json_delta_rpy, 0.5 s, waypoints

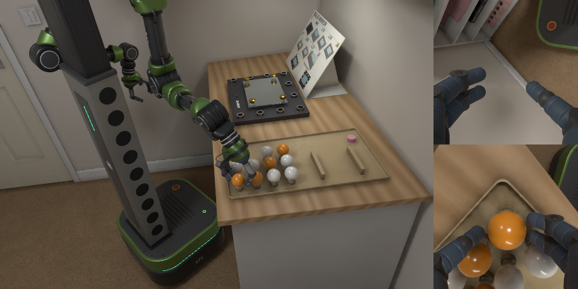R 53 -571 853, 0 1 -100, -22 97 1, 48, tips 0 -33 145, 12 32 146, -12 32 146. L 163 219 842, 39 0 -92, -92 0 -39, 46, tips 0 32 145, 12 -31 147, -12 -30 147. Base. Camera -439 -1171 1594, 46 65 -61, 75 -65 -12

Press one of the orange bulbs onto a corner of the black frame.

{"right": {"position": {"x": -0.1, "y": 0.0, "z": -0.3}, "rotation": {"roll": -0.1, "pitch": 0.0, "yaw": 0.0}, "grip": 0.19, "thumb": {"thumb_x": 0.0, "thumb_y": 3.5, "thumb_z": 0.1}, "index": {"index_x": 0.0, "index_y": -7.0, "index_z": 0.0}, "middle": {"middle_x": 0.0, "middle_y": -2.9, "middle_z": 0.1}}, "left": {"position": {"x": -0.1, "y": 0.2, "z": 0.0}, "rotation": {"roll": 0.0, "pitch": 0.1, "yaw": 0.0}, "thumb": {"thumb_x": 0.0, "thumb_y": 0.7, "thumb_z": 0.4}, "index": {"index_x": 0.0, "index_y": -0.1, "index_z": -0.1}, "middle": {"middle_x": 0.0, "middle_y": -0.4, "middle_z": -0.3}}, "base": {"forward": 0.2, "left": 0.0, "turn_left": 0.0}}
